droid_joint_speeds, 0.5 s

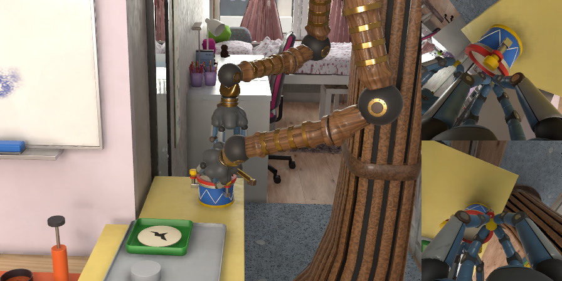R joints -79 -28 36 111 17 -88 -112, 366 -113 144, 0 0 -100, -93 38 1, 19, tips 0 -20 177, 19 0 177, 0 19 177, -20 -1 177. L joints -25 -24 8 95 63 -46 -84, 412 13 128, 35 -75 -56, -24 51 -83, 12, tips 0 16 179, 16 0 178, 0 -16 179, -16 0 179. Torso joints 670. Camera 209 1738 829, 11 -94 -32, -99 -12 0

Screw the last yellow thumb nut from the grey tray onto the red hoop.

[0.00, 0.00, 0.00, -0.01, 0.01, 0.01, -0.02, 0.98, 0.000, 0.000, 0.000, 0.000, 0.000, 0.000, 0.000, 0.000, 0.000, 0.000, 0.000, 0.000, 0.00, 0.02, 0.00, -0.06, 0.02, 0.02, -0.04, 0.94, 0.000, 0.000, 0.000, 0.000, 0.000, 0.000, 0.000, 0.000, 0.000, 0.000, 0.000, 0.000, 0.000]
